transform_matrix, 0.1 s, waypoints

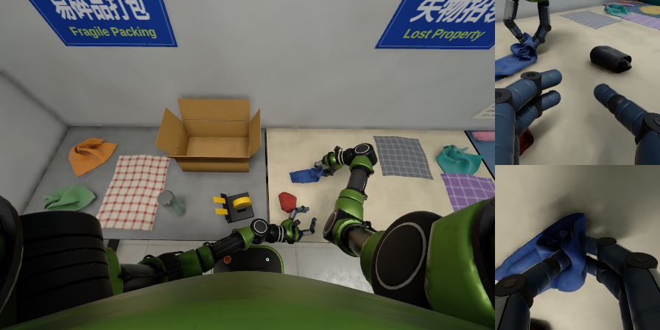R 522 -365 839, 5 13 -99, -36 -92 -13, 4, tips 0 -12 146, 12 9 147, -12 8 148. L 293 -257 890, 58 -78 -24, -80 -59 0, 32, tips 0 25 146, 12 -24 147, -12 -24 147. Base. Head 0 62. Camera 97 -2 1712, 47 0 -88, 0 -100 0
right matrix: 0.933 -0.358 0.046 0.522 -0.361 -0.924 0.126 -0.365 -0.003 -0.134 -0.991 0.839; gripper: 0.004; thumb: 0.000 -0.012 0.146; index: 0.012 0.009 0.147; middle: -0.012 0.008 0.148
left matrix: 0.144 -0.804 0.576 0.293 -0.195 -0.594 -0.780 -0.257 0.970 0.000 -0.242 0.890; gripper: 0.032; thumb: 0.000 0.025 0.146; index: 0.012 -0.024 0.147; middle: -0.012 -0.024 0.147
base: 0.000 0.000 0.000
head: 0.000 1.084

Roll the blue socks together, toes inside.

right matrix: 0.950 -0.310 0.022 0.521 -0.311 -0.948 0.068 -0.383 -0.001 -0.072 -0.997 0.843; gripper: 0.000; thumb: 0.000 -0.004 0.143; index: 0.012 0.002 0.144; middle: -0.012 0.000 0.144
left matrix: 0.141 -0.809 0.570 0.293 -0.200 -0.587 -0.784 -0.256 0.970 -0.003 -0.245 0.890; thumb: 0.000 0.026 0.146; middle: -0.012 -0.024 0.146
head: 0.003 1.083
